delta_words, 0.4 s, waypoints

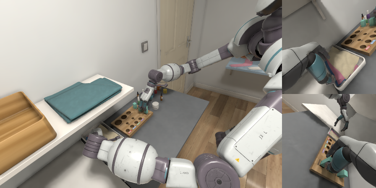R -21 662 779, -13 99 5, -64 -5 -76, 19, tips 22 37 153, 30 76 154, 6 77 154. L -294 660 473, -10 98 18, 50 20 -84, 74, tips 21 -10 153, 30 -105 155, 5 -105 154. Base. Camera 755, -5 57 82, 100 9 0

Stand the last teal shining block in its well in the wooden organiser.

R left 1 down 2 away 1 tipaway 0 close 15t501504499i500497499m500499500 L right 0 open 1t500500500i500500500m500500500 B500500500
